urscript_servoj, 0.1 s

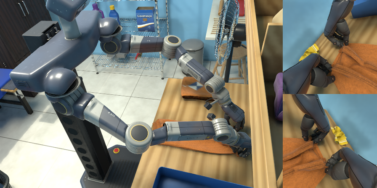R joints 7 72 -80 30 84 -44 -20, 711 -53 23, 0 0 -100, 80 60 0, 0, tips 17 40 125, 22 55 126, 8 52 127, -13 47 122, -28 48 109. L joints 16 76 -98 47 77 -37 13, 688 70 18, 1 -1 -100, -91 42 -1, 9, tips 15 -35 125, 21 -60 126, 4 -58 126, -12 -57 122, -28 -59 109. Torso joints 555. Base. Camera 605 -729 922, -30 70 -65, 95 30 -12
servoj([0.1215, 1.2621, -1.3951, 0.5175, 1.4724, -0.7657, -0.3480]) # right
rq_move(255) # right
set_thumb([0.017, 0.040, 0.125]) # right
set_index([0.022, 0.055, 0.126]) # right
set_middle([0.008, 0.052, 0.127]) # right
set_ring([-0.013, 0.047, 0.122]) # right
set_little([-0.028, 0.048, 0.109]) # right
servoj([0.2754, 1.3223, -1.7131, 0.8239, 1.3404, -0.6496, 0.2233]) # left
rq_move(232) # left
set_thumb([0.015, -0.035, 0.125]) # left
set_index([0.021, -0.060, 0.126]) # left
set_middle([0.004, -0.058, 0.126]) # left
set_ring([-0.012, -0.057, 0.122]) # left
set_little([-0.028, -0.059, 0.109]) # left
set_torso([0.555])
set_base([0.000, 0.000, 0.0000])

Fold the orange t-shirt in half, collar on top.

servoj([0.1191, 1.2624, -1.3936, 0.5129, 1.4740, -0.7661, -0.3509]) # right
set_thumb([0.020, 0.079, 0.102]) # right
set_index([0.019, 0.032, 0.115]) # right
set_middle([0.005, 0.038, 0.119]) # right
set_ring([-0.013, 0.048, 0.122]) # right
servoj([0.2765, 1.3178, -1.7175, 0.8253, 1.3398, -0.6567, 0.2232]) # left
rq_move(255) # left
set_thumb([0.015, -0.042, 0.124]) # left
set_index([0.021, -0.059, 0.126]) # left
set_middle([0.004, -0.052, 0.125]) # left
set_ring([-0.012, -0.052, 0.122]) # left
set_little([-0.028, -0.053, 0.109]) # left
